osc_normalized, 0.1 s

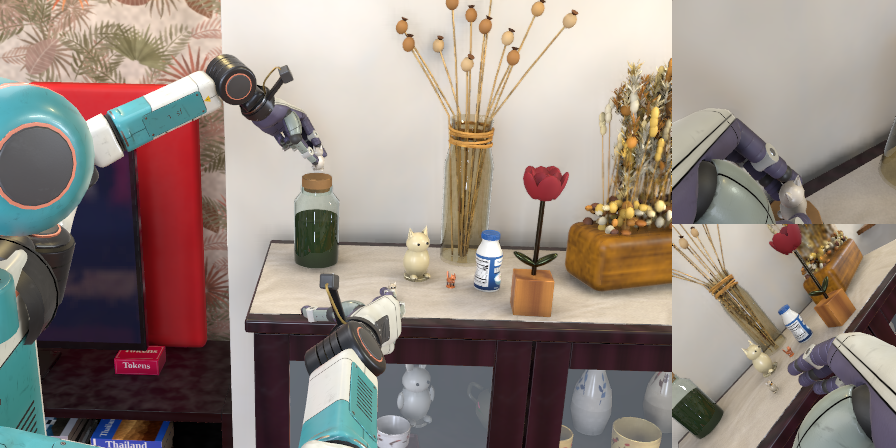R 418 325 102, -43 88 -21, 90 44 0, 93, tips 15 -14 120, 21 108 117, 4 109 121, -13 110 118, -28 105 96. L 368 747 212, 56 -15 -82, -25 -97 0, 18, tips 16 -30 122, 24 -63 123, 6 -64 123, -8 -28 64, -17 -31 57. Camera 376 -735 579, 2 95 -32, 100 -2 2

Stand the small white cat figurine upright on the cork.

[0.000, 0.000, 0.000, 0.000, 0.000, 0.000, -1.00, 0.000, 0.000, 0.000, 0.000, 0.000, 0.000, 0.000, 0.000, 0.000, 0.000, 0.000, 0.000, 0.000, 0.000, 0.000, 0.000, 0.000, 0.000, 0.000, 0.000, 0.000, 0.94, 0.000, 0.000, 0.000, 0.000, 0.000, 0.000, 0.000, 0.000, 0.000, 0.000, 0.000, 0.000, 0.000, 0.000, 0.000]
